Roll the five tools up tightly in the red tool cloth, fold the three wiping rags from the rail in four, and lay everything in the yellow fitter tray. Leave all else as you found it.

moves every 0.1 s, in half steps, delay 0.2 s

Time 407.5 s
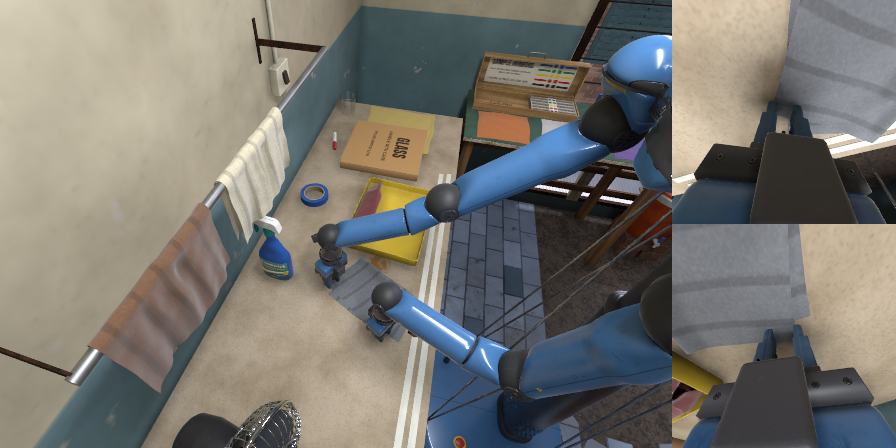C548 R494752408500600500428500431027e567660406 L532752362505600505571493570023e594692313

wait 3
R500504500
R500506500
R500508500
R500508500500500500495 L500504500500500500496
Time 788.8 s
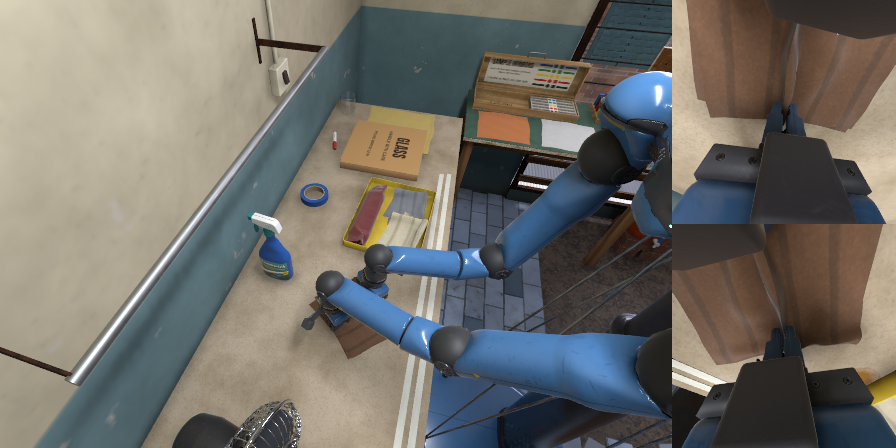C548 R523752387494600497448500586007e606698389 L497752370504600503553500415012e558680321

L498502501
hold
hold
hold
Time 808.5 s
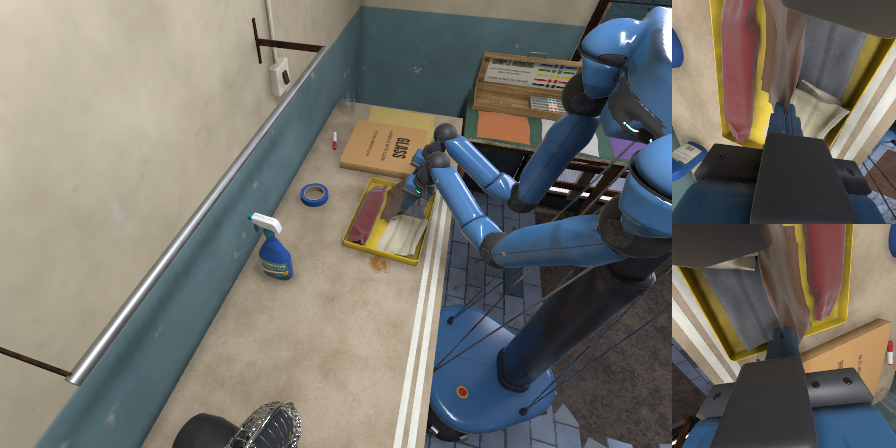C548 R572732502467594503412468534003e651703451 L562733473471595516590532469004e607690389

R525534491499500496500 L523528492
R519532493 L519526493499500496500
R515530495499500496500 L515524495499500496500
R513526495499500496500 L513520495499500496500
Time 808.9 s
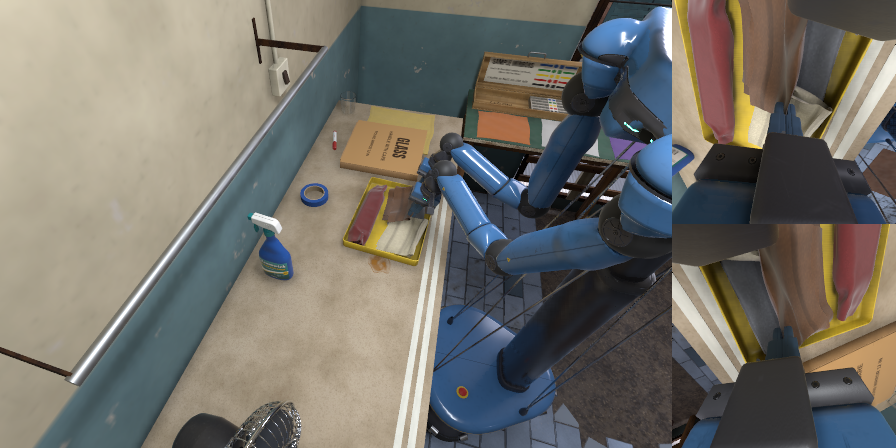C548 R578740499469595502411470535003e656703447 L568740470473595515590530469004e610692386

R509520497 L511514496
R508512497499500498500 L508510497499500498500
L503506497
R502502499
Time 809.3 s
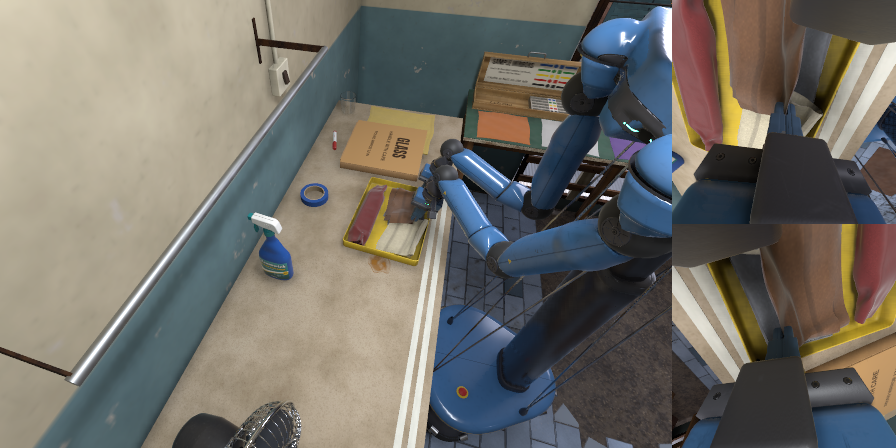C548 R581745498471596502411472535003e657703445 L570744470475596514591528469004e610693386

hold
hold
hold
hold
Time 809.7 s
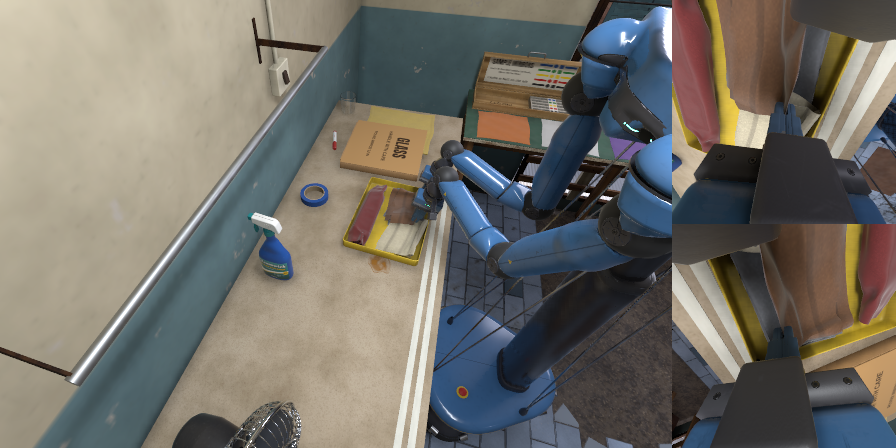C548 R581745498471596502410473535003e657703445 L570744469476596514591528469004e610693385

hold
L502498499
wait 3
R500498500500500500510 L499500498500500500510
R500498500500500500506 L499498498500500500505
L500498500
hold
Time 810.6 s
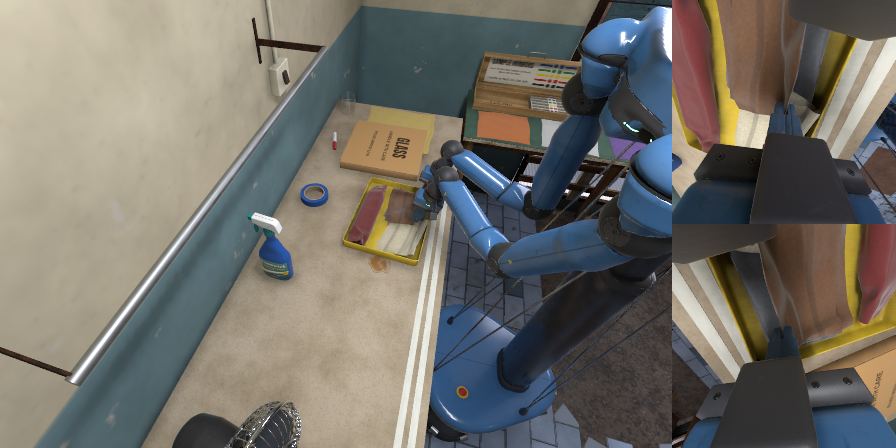C548 R581745498471596501411472535004e657703445 L571744469476596514591528468004e610693385

L500500500500500500508
R499498498500500500507
R501498497500500500514 L502498499500500500514
hold
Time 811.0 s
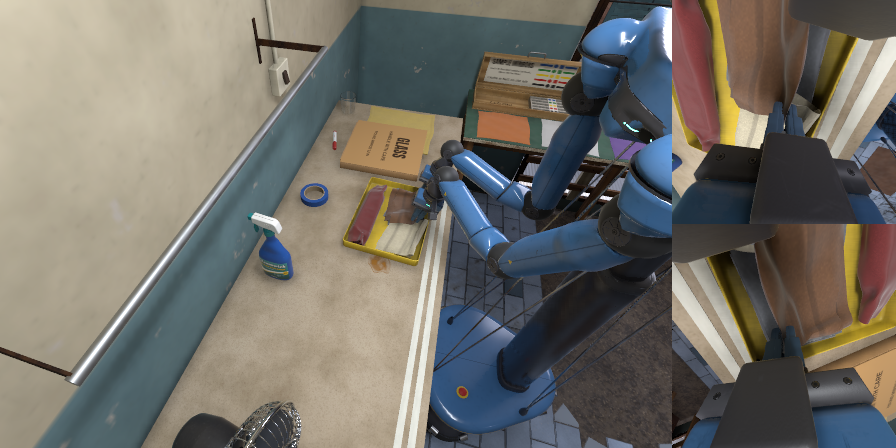C548 R581745498471596501410473535008e657703445 L571744469476596514591528468011e610693385

R504494499500500500515 L504496499501500497500
R506488498499500498500 L506492498
R508482497 L506484498499500498503
R508476497499498496500 L508478497497500497500
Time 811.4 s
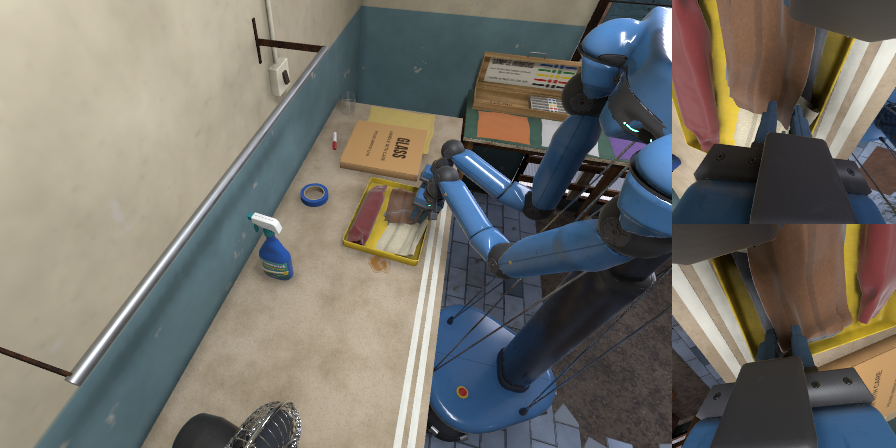C548 R582744498472596501410473535023e657703445 L571743469477596514591527469022e611693385

R508474497499498496503 L508474497499500496500
R506470498499500498500 L508472497
R504468499499500498504 L502472495499500498505
R503466501503500501500 L497468492500500500500
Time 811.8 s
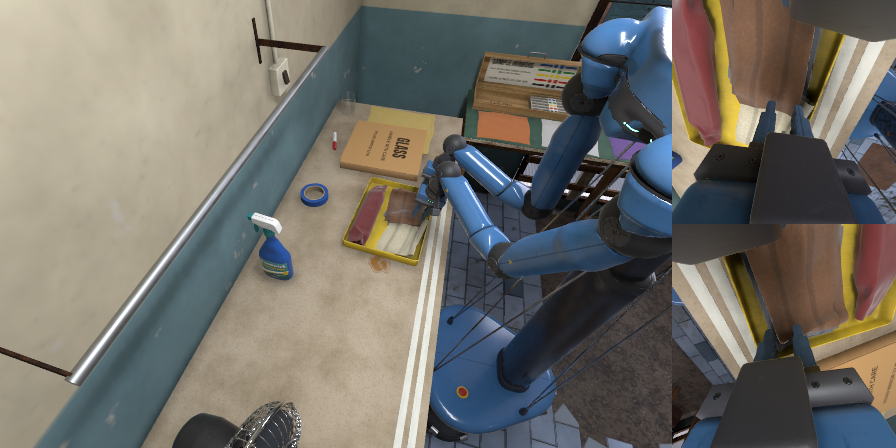C548 R583738497474596501410475535026e657703446 L573738468479597514592525468025e611693385

R499462504506500504504 L494462487501500502504
R498458505506500506500 L489458481500500506500
R496454508507500508503 L486456477503500508504
R496452508510502509500 L485456476503498508500
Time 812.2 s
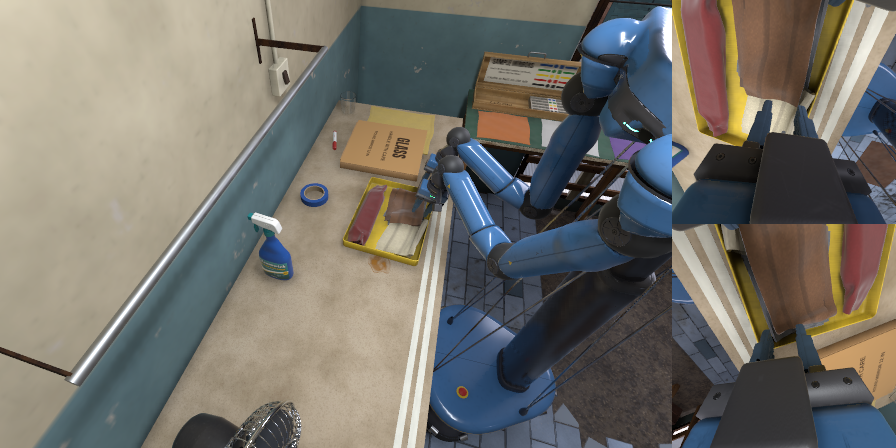C548 R583730498471596504410471534034e656703446 L572729466477596514591527468034e611693384

R496456508511502509504 L484458474502498506504
R496462508510500509500 L485462476502500506500
R496468508507500508504 L487468481500500506503
R498478505506500506500 L491478486499500504500
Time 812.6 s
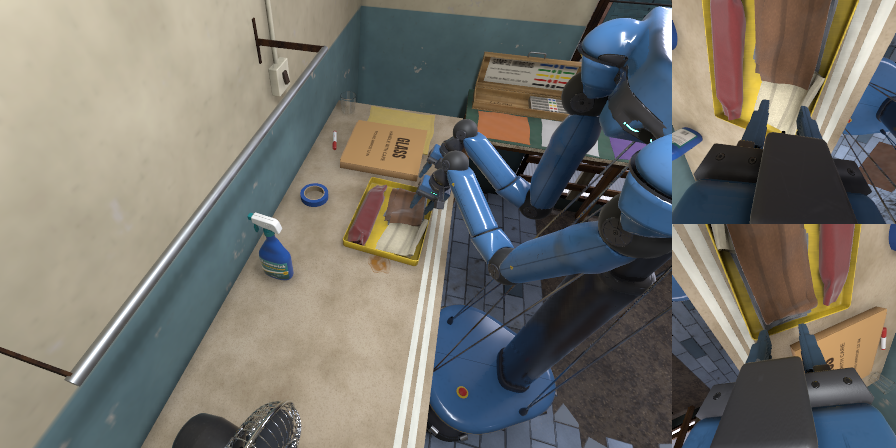C548 R582720500464593511413463532041e656703446 L568720460472595516590532470042e611695381

R499488503 L495488493
L499496496501500502500
hold
R500500500
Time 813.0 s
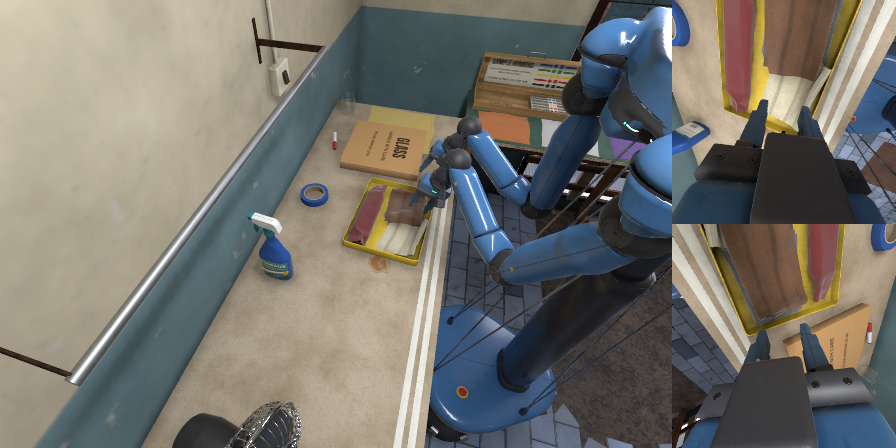C548 R582717501462591514414459531045e656703446 L567717458470594516589534470045e611695380

hold
R501496502500500500506 L499498496500500500507
R499492504501500502500 L495494487
R500486511501500504512 L491488474499498504513
R501478515502498506500 L484482459500498506500
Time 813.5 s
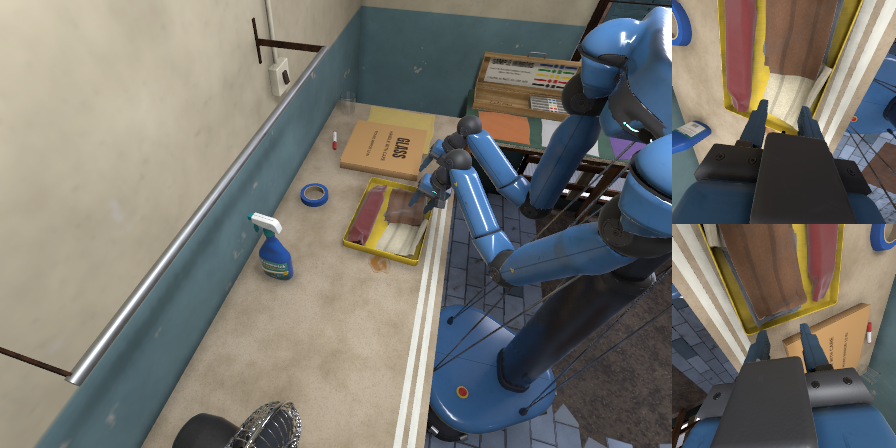C548 R582716501461591514414459531050e656703447 L566716457470594517589534470045e611695380

R503470520503498508506 L479476446501498508511
R500464525503498509500 L474472433501496508500
R501460527503498509507 L470466426501496510506
R502456529503498509500 L468464420500498513500
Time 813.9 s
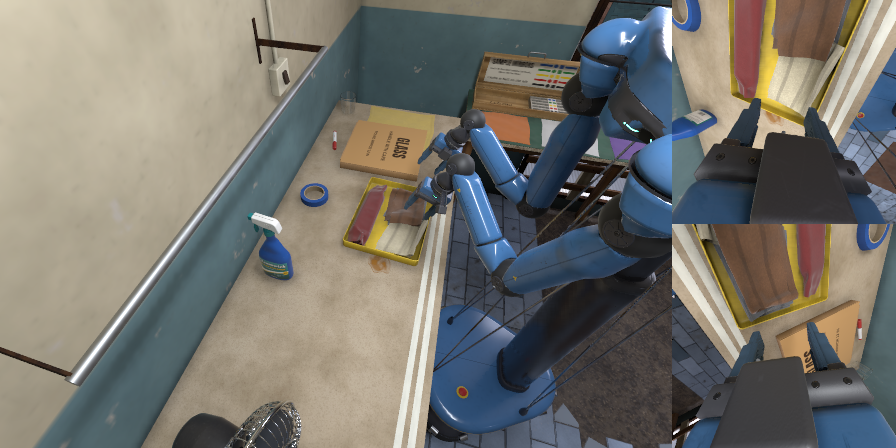C548 R582710506456588515416453529063e653703449 L562711445464592516587539472064e612698373

R500454532504498511506 L467464416500496513506
R500456532504496511500 L467464416500496513500
R500456532503496509506 L467464418500496511506
R500458530503498509500 L471466421500496511500
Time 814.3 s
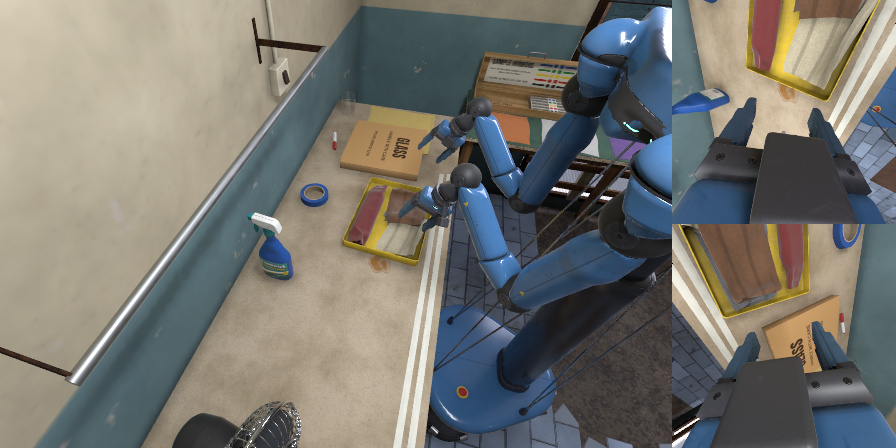C548 R582700513448584516420446526076e649703454 L555703427455588517584548474076e613701363

R501464527503498509506 L474470431500496511506
R502468523503498508500 L475474441501498508500
R500474517502500506506 L482480453500498506507
R500484511501500504500 L488486470499498504500
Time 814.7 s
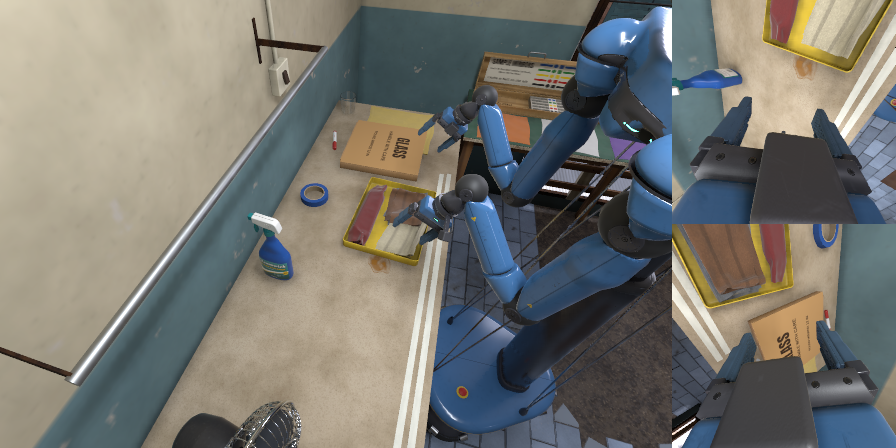C548 R583692519443580517423440523088e645702461 L549696411449584516581554476088e615702357

R501490508 L492492484499498503500
hold
R500500500
hold
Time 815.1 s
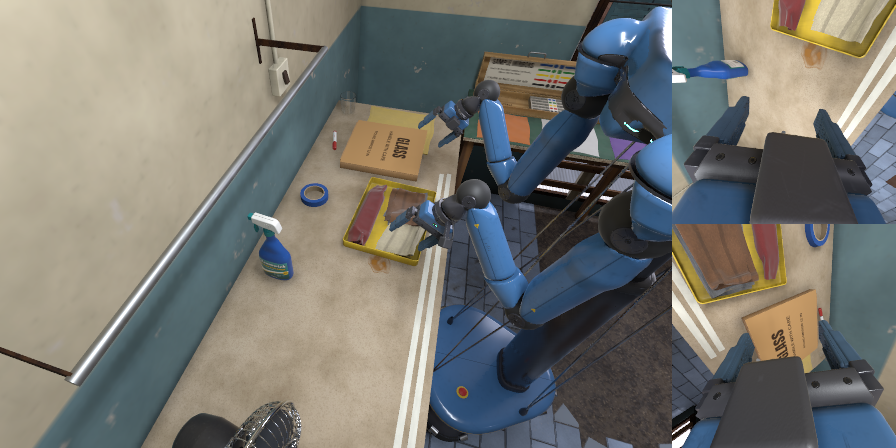C548 R583689520441579517424439522094e644702463 L547694407447583515580555477094e615702355

hold
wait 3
R499500498
hold
hold
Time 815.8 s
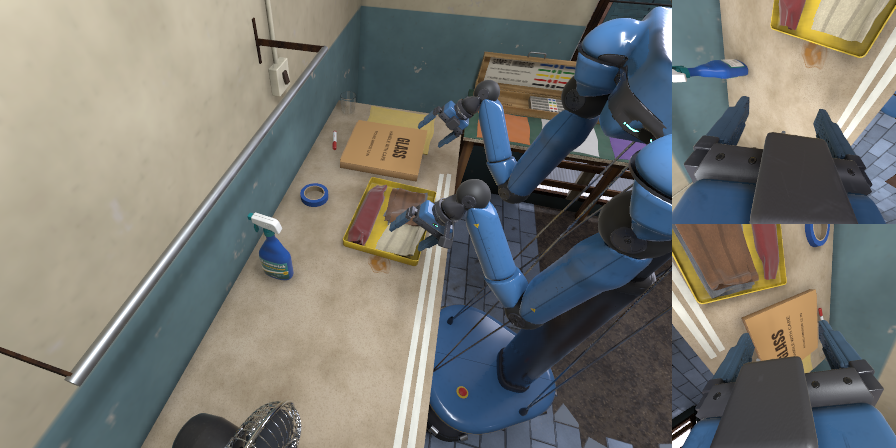C548 R582689520441579517424439523094e644702463 L547694407447583515580555477094e615702355

hold
hold
hold
hold
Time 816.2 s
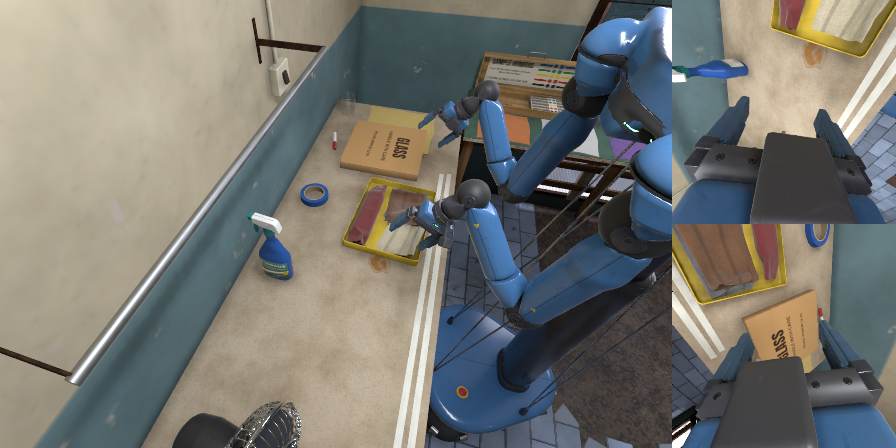C548 R582689520441579517424439523094e644702463 L547694407447583515580555477094e615702355

hold
hold
hold
hold
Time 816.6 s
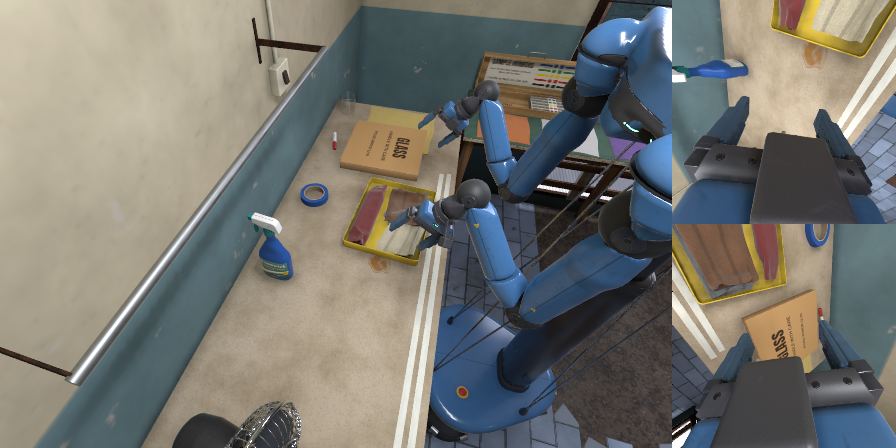C548 R582689520441579517424439523094e644702463 L547694407447583515580555477094e615702355

done
